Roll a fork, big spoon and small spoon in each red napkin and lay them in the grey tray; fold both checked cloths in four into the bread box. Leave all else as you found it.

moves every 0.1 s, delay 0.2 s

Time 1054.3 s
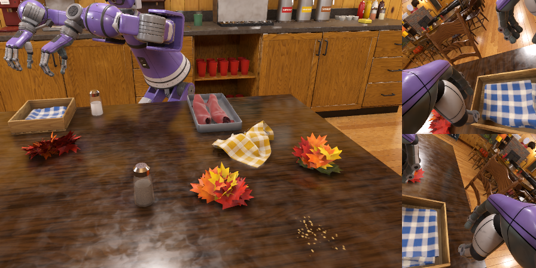C526 R322578560498600494465494406031t515524624i521570625m504570625r488570621e303539655 L363578540496600496572506569031t515476624i521430625m504430625r487430621e455539535

R482498503500484500500 L497498508500488500500
R482498503500485500500 L498498508500488499500
R484498503500486500500 L498497507500489499500
R486498503500488500500 L498498506500491500500
R490498502500491500500 L498498504500493500500e491494503
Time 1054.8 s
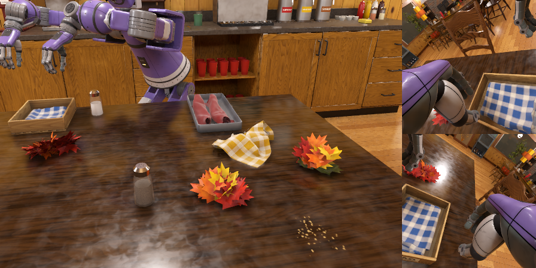C526 R312577561500600494494494400031t515524624i521570625m504570625r488570621e302542661 L361577544497600495555506583031t515476624i521430625m504430625r487430621e447536537

R494499501500495500500 L499499502500496500500e493495503
R497500500 Le498498501
R499500500500499500500 L500500501
hold
hold
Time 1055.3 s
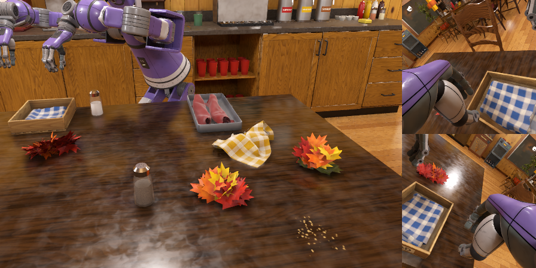C526 R308576562501600494508494400031t515524624i521570625m504570625r488570621e302543662 L361576546497600495546506589031t515476624i521430625m504430625r487430621e442534538

hold
B501501504
B503501511
B506502519
B508503527
B510504535
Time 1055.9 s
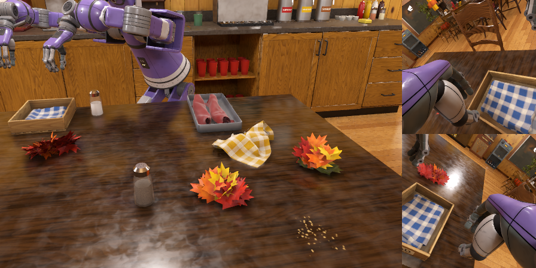C526 R309576560501600494509494401031t515524624i521570625m504570625r488570621e302544660 L362576545497600495545506589031t515476624i521430625m504430625r487430621e444534538

B512504542
B514505549
B516506556
B518507562
B520507567
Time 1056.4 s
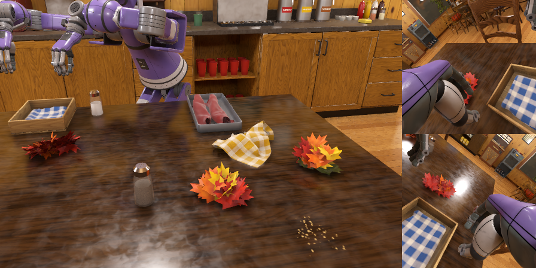C526 R322576539502600494523494403031t515524624i521570625m504570625r488570621e301544636 L376576531498600494533506594031t515476624i521430625m504430625r487430621e458534535

B521508572
B522509575
B523509579
B524510583
B524510583
